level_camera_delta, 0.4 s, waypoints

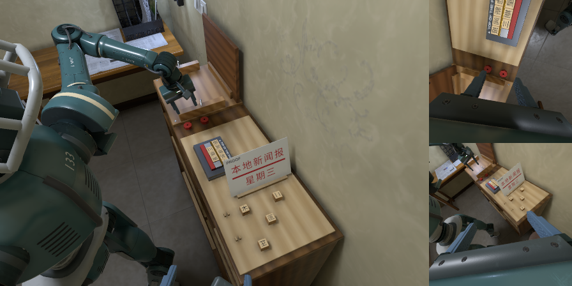R -47 467 128, 3 64 77, 99 10 -12, 110. L -161 656 781, 14 97 18, -92 19 -35, 60. Base. Camera 1697, -6 74 67, 100 8 0

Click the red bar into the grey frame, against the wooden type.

done
